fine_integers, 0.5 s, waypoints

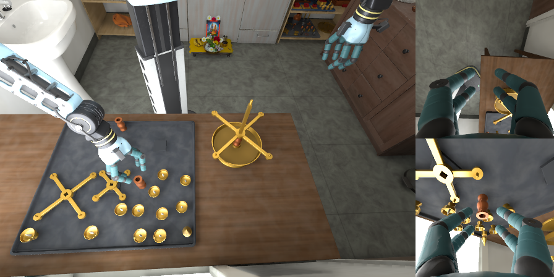R 419 -350 96, 41 11 -91, -26 97 0, 39, tips 18 -28 131, 19 28 131, -19 28 131, -19 -28 131. L 502 378 299, 0 0 -100, 88 -47 0, 32, tips 19 24 131, 19 -24 131, -19 -24 131, -19 24 131. Base. Camera 730 -297 686, -42 32 -85, 54 84 5
41922,-35046,9624,-3540,26836,848,3924,1824,-2753,13060,1857,2790,13103,-1857,2788,13106,-1857,-2757,13112,50206,37836,29946,26883,16179,7,3197,1881,2416,13127,1857,-2401,13070,-1857,-2448,13078,-1857,2415,13098,0,0,0

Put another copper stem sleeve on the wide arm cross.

41919,-35439,6074,-3529,26837,800,3929,1823,-2749,13063,1857,2800,13098,-1857,2796,13101,-1857,-2799,13051,50229,37859,29924,26882,16179,2,3208,1883,2417,13124,1857,-2488,13059,-1857,-2438,13074,-1857,2471,13094,-2,-4,0
